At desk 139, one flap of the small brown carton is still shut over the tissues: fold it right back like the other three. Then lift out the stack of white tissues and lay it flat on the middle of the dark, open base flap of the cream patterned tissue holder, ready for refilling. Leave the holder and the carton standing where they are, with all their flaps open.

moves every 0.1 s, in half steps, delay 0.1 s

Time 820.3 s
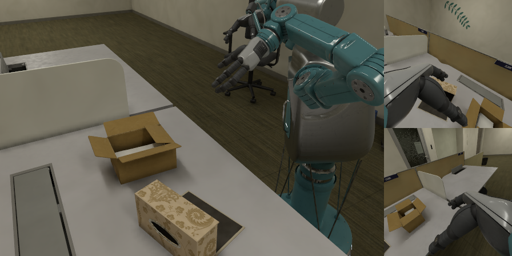C531 R546580549464568436420513558096t515488623i521606624m504606625e579568632 L519575440424562520516488598096t515512623i521394624m504394625e598561398

hold
L498500500
L495502495
L486508488502502499500
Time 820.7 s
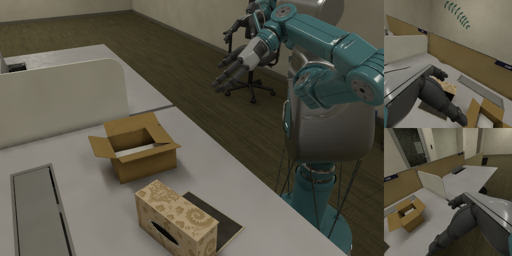C531 R546580549464568436420513558096t515488623i521606624m504606625e579568632 L519575440424562520516488598096t515512623i521394624m504394625e598561398

L478512482503504497500
L466520478503504495500e471538483
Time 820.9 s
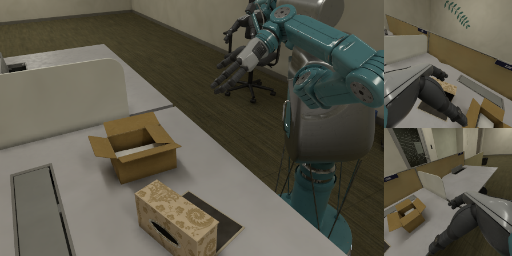C531 R546580549464568436420513558096t515488623i521606624m504606625e579568632 L517577438425562522517486598096t515512623i521394624m504394625e596564396

L457528473504506493500e461550480
L447538473502508490500e454560479
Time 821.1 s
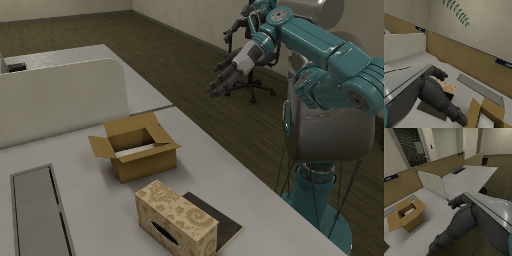C531 R546580549464568436420513558096t515488623i521606624m504606625e579568632 L512580435427564524519484597096t515512623i521394624m504394625e592570394

L440550475500510490500e446566483
L432564484497514487500e437572489
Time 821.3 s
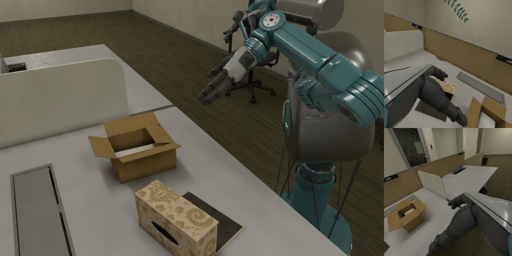C531 R547580548464568436420513558096t515488623i521606624m504606625e579568632 L508583433430566527521483596096t515512623i521394624m504394625e587577392

L425574494491516486500e426572499
L420584509487520485500e418574507
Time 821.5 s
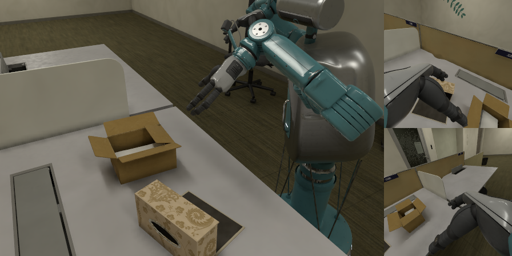C531 R547580549464568436420513558096t515488623i521606624m504606625e579568632 L501590431435570530526483595096t515512623i521394624m504394625e579584391

L417590527481524483500
L419592546476528482500e404566530
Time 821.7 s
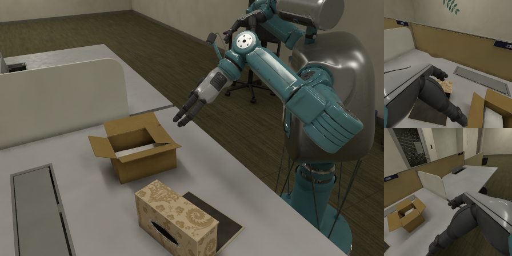C531 R546580549464568436420513558096t515488623i521606624m504606625e579568632 L492600433442575531532486594096t515512623i521394624m504394625e570592393

L423594562469530482500e406558541
L430584578464534487500e407546554
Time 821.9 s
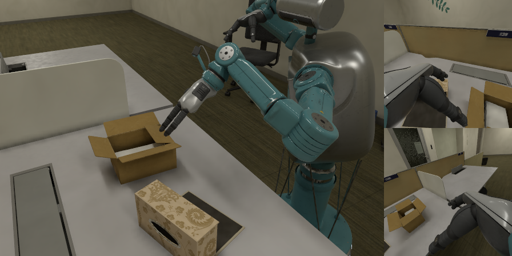C531 R546580548464568436420513558096t515488623i521606624m504606625e579568632 L482612440453584529544494590096t515512623i521394624m504394625e559598397

L438576588459536490500e411536561
L445566592457536492500e419526565
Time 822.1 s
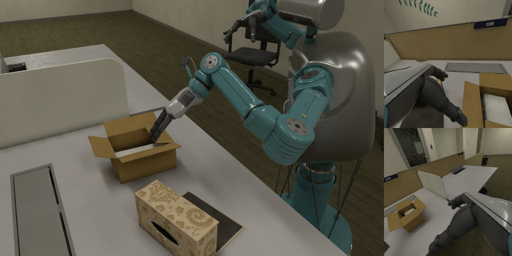C531 R546580549464568436420513558096t515488623i521606624m504606625e579568632 L477619446459588524553502585096t515512623i521394624m504394625e550602403

L453554592454536495500e426516569
L462542590453534499500e434508569
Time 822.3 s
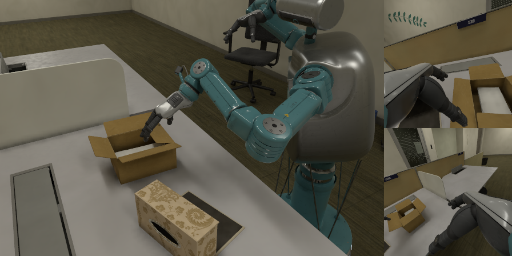C531 R546580548464568436420513558096t515488623i521606624m504606625e579568632 L471626455465593514564513576096t515512623i521394624m504394625e541604410

L470530583456532502500e445502565
L476520572460528503500e455498559
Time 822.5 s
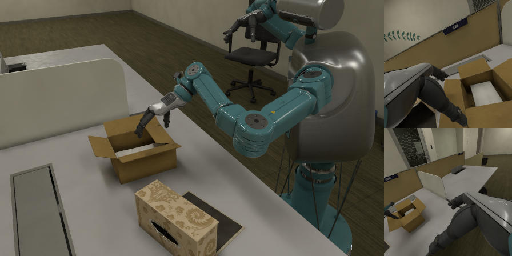C531 R546580549464568436420513558096t515488623i521606624m504606625e579568632 L466630466467594499574527561096t515512623i521394624m504394625e535604417

L482512559464522506500e465496551
L486506548470518505500e473496543
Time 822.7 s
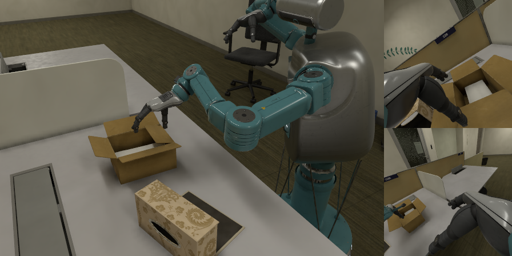C531 R546580549464568436420513558096t515488623i521606624m504606625e579568632 L464632472465593489579536551096t515512623i521394624m504394625e531604423

L491502537478514505500e482496531
L495502521487508503500e489496518
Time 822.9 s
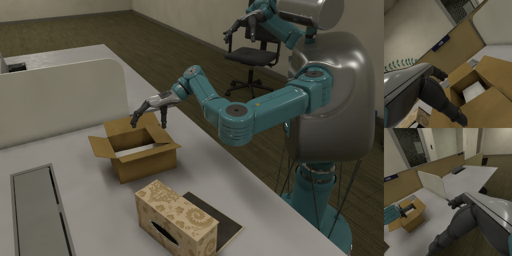C531 R546580549464568436420513558096t515488623i521606624m504606625e579568632 L463632475463592484580540544096t515512623i521394624m504394625e529603427

L498502508
L500500502498502500500
